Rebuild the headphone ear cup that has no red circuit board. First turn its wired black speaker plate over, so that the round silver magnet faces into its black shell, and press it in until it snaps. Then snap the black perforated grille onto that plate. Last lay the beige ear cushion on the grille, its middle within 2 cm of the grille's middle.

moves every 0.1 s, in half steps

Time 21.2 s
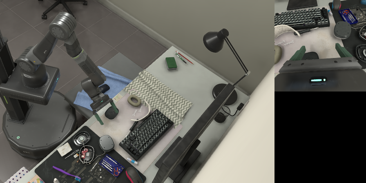C555 R502866457556565448433499426106e439740504

R502506587505472505500
R501504571505476505500
R500500549504484503500
R499500530502490500500
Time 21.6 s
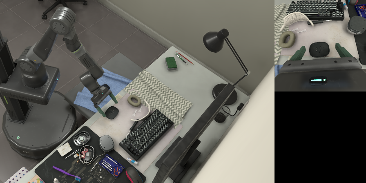C555 R502867470561568459444500417106e438738510

R500500512
hold
hold
hold
hold
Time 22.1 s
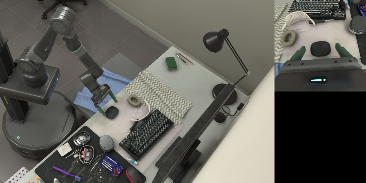C555 R503867472562568460446500416106e438739511

R502506498
R505514497
R509522495
R511528494
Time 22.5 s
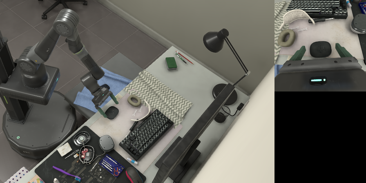C555 R504871471562568460446500416106e442741510

R509528493
R503522496
R500514500
R498508502
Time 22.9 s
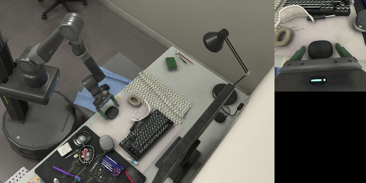C555 R505876470562568460446500416106e448745510

hold
hold
hold
R498500500500500500497
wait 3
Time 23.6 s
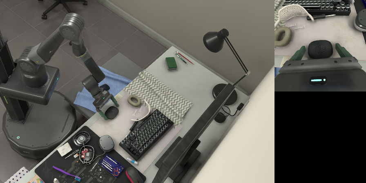C555 R505876470562568460446500416103e449746510

R498498502500500500496
hold
R498498500500500500497
hold
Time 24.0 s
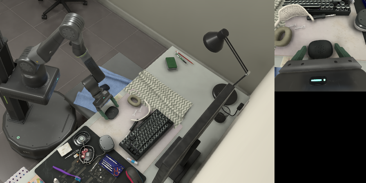C555 R505876470561568460446500416099e448746510

R500498500500500500497
hold
R498498502500500500497
hold
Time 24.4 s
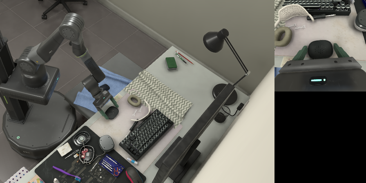C555 R505876470561568460446500416093e448746510

R498498500500500500497
hold
R498498500500500500497
hold
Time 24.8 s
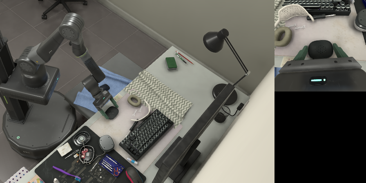C555 R505876470561568460446500416088e448746510

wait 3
R498492500
R498482498
R497468493
R497460483500498502500
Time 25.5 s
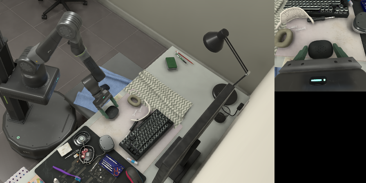C555 R505872469561568460446500416088e444743509

R495456469501496504500
R497462455505488507500
R499474441509474507500
R499486431509464507500
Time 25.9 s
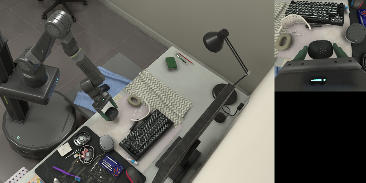C555 R505865460562572469455501411088e434738501

R495494428507460507500
R493498426505458505500
R492500422506452501500
R492500420505448497500
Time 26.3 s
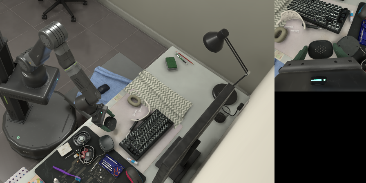C555 R504864443565576494486504401088e431741485

R490500420501444492500
R490498425500444490500
R489498431498446488500
R489498444498454488500
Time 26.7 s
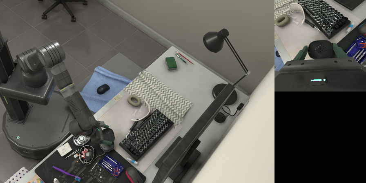C555 R502864425567571522529503404088e430752466

R490498462498468489500
R493498481497480493500
R497498495
hold
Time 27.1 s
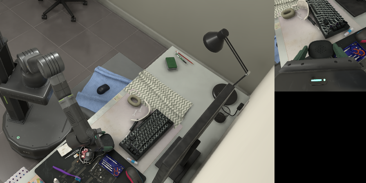C555 R501864419566568533545500411088e430758459

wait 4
R500498502
hold
hold
R499502504
R499506504
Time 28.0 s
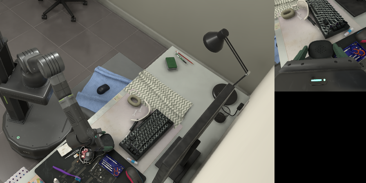C555 R501865420566568532544500410088e430758459

R499510504500498500500
R499512504
R498510502
R498504502
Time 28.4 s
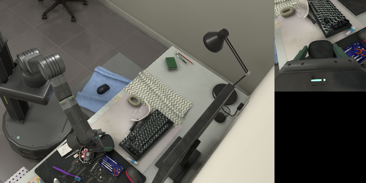C555 R501867420565568533545500411088e431759458

hold
hold
R500506502500500502494
R500512502
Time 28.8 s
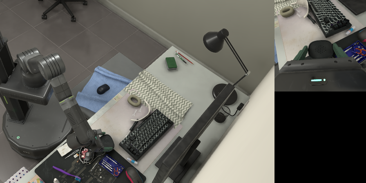C555 R501867420565568533545500411088e431759458

R500522502499500504500
R500530502497500508500
R499536504
R499540504497500508500
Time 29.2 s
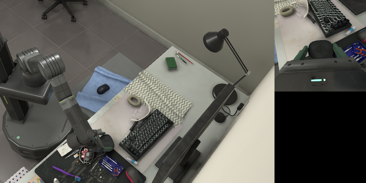C555 R501867420565569533545500411087e432760458

R499542504
R499540504
R499534504499500506500
R499526504499500504500
R499516504500500502500
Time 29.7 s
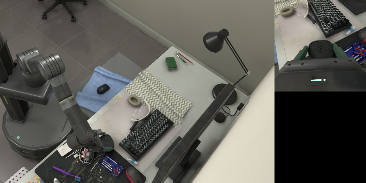C555 R501867420565568533545500411087e431760458

R500510502502500500500
R500508502
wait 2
R500506502500500500509
R500502502
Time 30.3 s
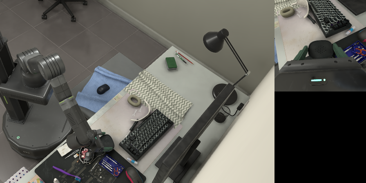C555 R501867420566568533545500411087e431760458

R500498502
R500494502
R500490502
R500488502
